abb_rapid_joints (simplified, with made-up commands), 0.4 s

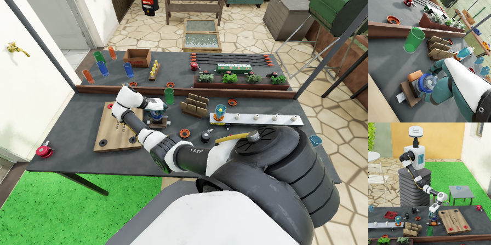R joints 36 -4 54 -40 -97 101, 529 -302 885, 0 0 -100, -19 -98 0, 46, tips 15 16 124, 24 77 125, 6 77 125, -10 42 56, -22 42 51. Torso joints 437. Base. Head -43 54. Camera 47 -52 1530, 43 -40 -81, -68 -73 0
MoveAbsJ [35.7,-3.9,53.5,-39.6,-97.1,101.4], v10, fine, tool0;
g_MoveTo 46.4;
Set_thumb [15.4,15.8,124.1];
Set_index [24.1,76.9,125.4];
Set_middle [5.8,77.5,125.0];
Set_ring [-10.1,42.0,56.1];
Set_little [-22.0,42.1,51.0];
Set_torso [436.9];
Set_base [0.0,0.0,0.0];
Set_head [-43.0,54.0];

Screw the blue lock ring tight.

MoveAbsJ [49.6,-2.4,29.9,-29.5,-104.3,131.1], v300, fine, tool0;
g_MoveTo 31.5;
Set_thumb [16.9,32.3,121.2];
Set_index [22.6,67.2,124.1];
Set_middle [6.3,68.0,122.9];
Set_ring [-10.5,41.5,56.7];
Set_little [-21.7,42.1,50.9];
Set_base [0.1,0.1,0.0];
